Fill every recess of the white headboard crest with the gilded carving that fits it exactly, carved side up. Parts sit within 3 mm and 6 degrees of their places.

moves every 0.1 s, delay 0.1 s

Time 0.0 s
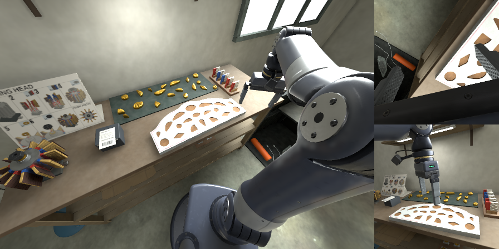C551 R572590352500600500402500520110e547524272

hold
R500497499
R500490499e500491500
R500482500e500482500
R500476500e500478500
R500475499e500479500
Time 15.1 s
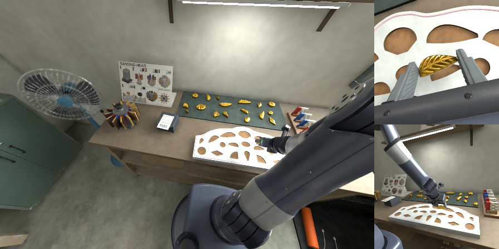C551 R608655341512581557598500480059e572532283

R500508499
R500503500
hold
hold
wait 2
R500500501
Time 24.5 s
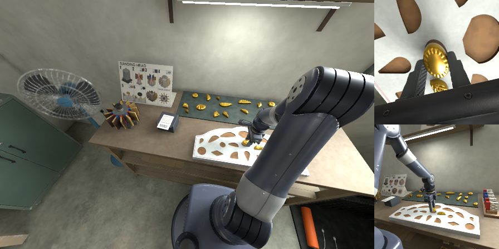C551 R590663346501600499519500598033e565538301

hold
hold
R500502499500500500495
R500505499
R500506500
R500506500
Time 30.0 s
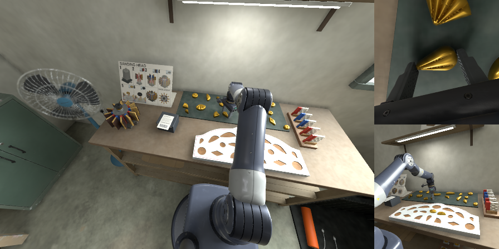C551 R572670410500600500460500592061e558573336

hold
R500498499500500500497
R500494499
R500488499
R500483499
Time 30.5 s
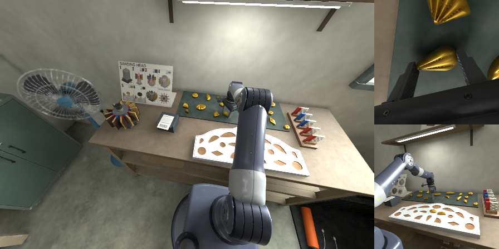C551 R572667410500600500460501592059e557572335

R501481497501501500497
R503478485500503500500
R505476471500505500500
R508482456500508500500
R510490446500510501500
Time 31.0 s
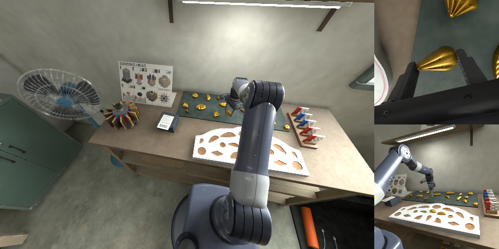C551 R574657399501600500467500595059e558558326

R511494440500511501500
R511494438500512500500
R511495436499514500500
R511496436499514500500
R511497437499513500500
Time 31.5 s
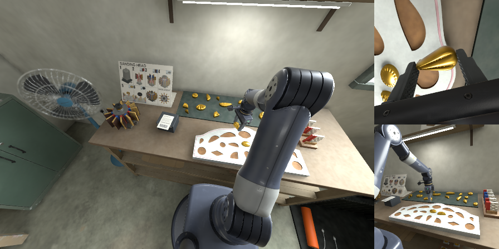C551 R580655365500600501491499600059e560540306

R512498437499513500500
R512499435499513500500
R511501438499511500500
R509510448499509500500
R507518460499508500500
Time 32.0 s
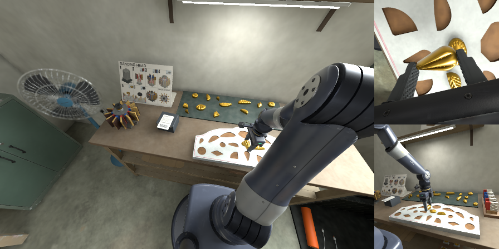C551 R586656333499600500513500599059e561531289

R504519478
R502516493
R501509500
hold
hold
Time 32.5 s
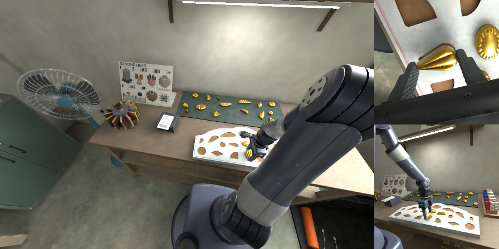C551 R587663328499600499516501599059e564532291

hold
hold
hold
R499500500
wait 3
R501503499501500500495
R501506499
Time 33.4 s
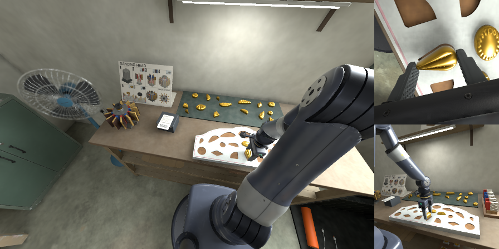C551 R587664328500600500516500599059e564533291

R500506499
R500505499
R500506499
R500506499
R500503500
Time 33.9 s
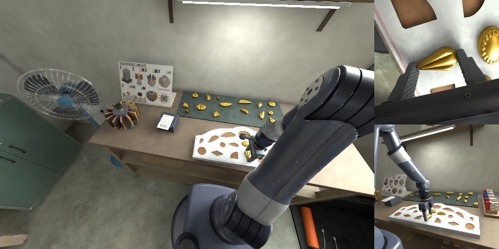C551 R587667327499600500516500599059e566534293

R500501500
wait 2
R500501500500501500512
hold
R500501500500500500500
hold
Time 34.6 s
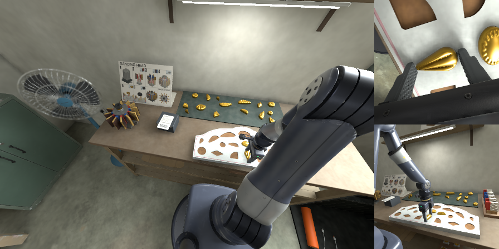C551 R587667327499600500517500599071e566534294

hold
hold
R500495499
R500489499
R500483499
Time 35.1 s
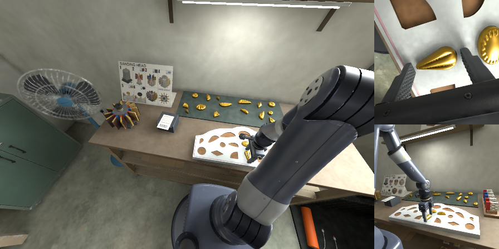C551 R587666327500600500517500599071e565534293

R500481503
R498479515502504500500
R495479531504509501500
R491486547506512501500
R489494557508514502497
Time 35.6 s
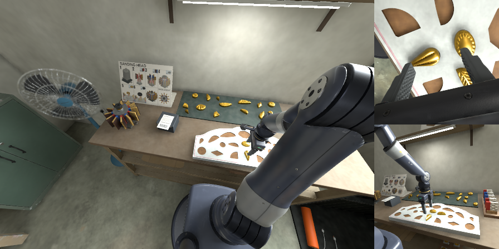C551 R584655340499600506528495596071e560531290

R489497562509516503500
R489498563510517503497
R489499564511519504497
R489499564512520505500
R489499563512520506497
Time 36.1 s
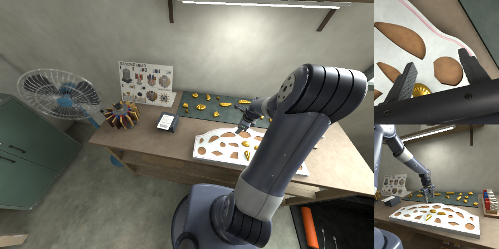C551 R579654371498598522555483582065e560536301

R488500563512520507500
R489500563512519508497
R489500564512519509500
R489500563512519509497
R489500563511518510500
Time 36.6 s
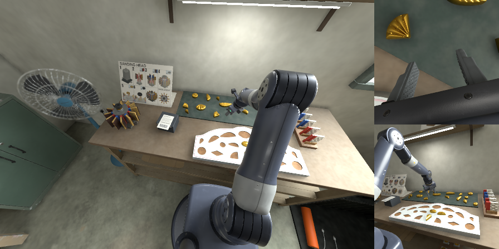C551 R572654409496590544585480549056e558549318

R489501563511517511497
R490501561510516510500
R490501560510515510497
R490502561510514510500
R490504558508511509497
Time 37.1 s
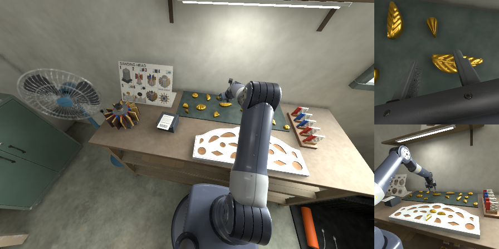C551 R566655443495580560598492519050e556569334

R491506550507509508500
R495511533506507506497
R499514515504504504500
R501509505502502502500
R501503501
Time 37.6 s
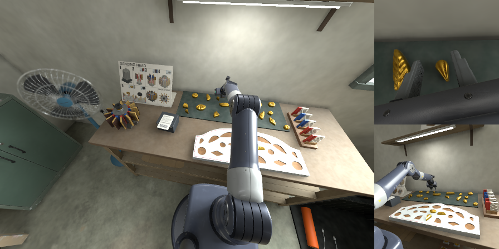C551 R563660458494575566600500509044e555584341

hold
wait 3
R501499498
hold
hold
hold
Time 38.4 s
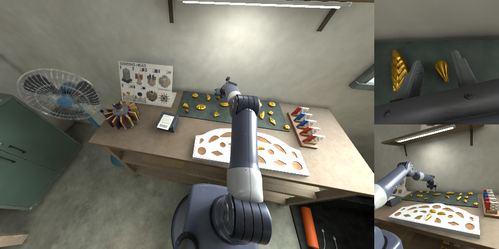C551 R563660458494574567600500509044e555585341

R501505500500497500497
R501510500500494500500
R501513500500495500497
R500512500
R500511499501500500497
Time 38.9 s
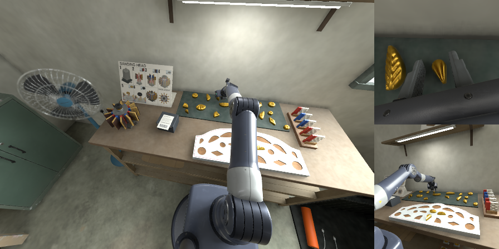C551 R563665458490575566599500515038e556589342

R500506499501500500500
R500503499500500500497
R500502499
R500501499500500500497
hold
